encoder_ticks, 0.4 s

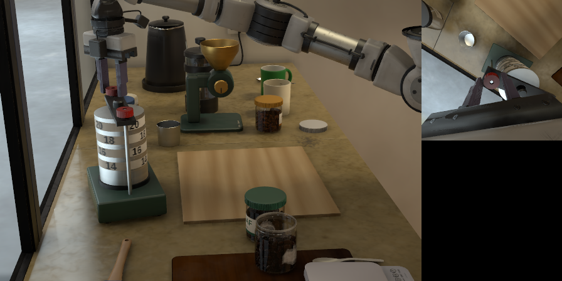R joints 24 107 -85 44 98 -106 -36, 901 -14 230, -1 -1 -100, -84 54 0, 41. Torso joints 667. Base. Camera 593 1332 620, 7 -93 -35, -100 -7 -2
2320,3261,1080,2546,3164,842,1640,41,667,0,0,2048

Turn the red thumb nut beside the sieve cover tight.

2321,3251,1105,2549,3140,834,1053,41,667,0,0,2048
